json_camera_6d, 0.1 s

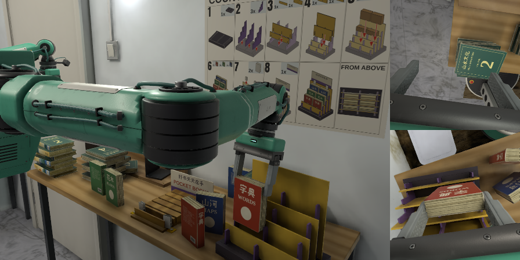R 135 131 760, -16 98 9, -67 -18 72, 81. L -636 -150 1420, 1 97 24, 73 16 -67, 110. Base. Camera 1283, -1 -97 -24
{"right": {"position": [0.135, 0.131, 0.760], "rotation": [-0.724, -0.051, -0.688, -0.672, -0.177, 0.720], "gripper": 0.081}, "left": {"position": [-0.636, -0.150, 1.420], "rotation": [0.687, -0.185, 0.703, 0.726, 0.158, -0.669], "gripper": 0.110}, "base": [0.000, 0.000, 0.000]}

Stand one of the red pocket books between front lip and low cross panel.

{"right": {"position": [0.137, 0.145, 0.764], "rotation": [-0.724, -0.053, -0.688, -0.672, -0.177, 0.720], "gripper": 0.075}, "left": {"position": [-0.636, -0.150, 1.420], "rotation": [0.687, -0.185, 0.703, 0.726, 0.158, -0.669], "gripper": 0.110}, "base": [0.000, 0.000, 0.000]}
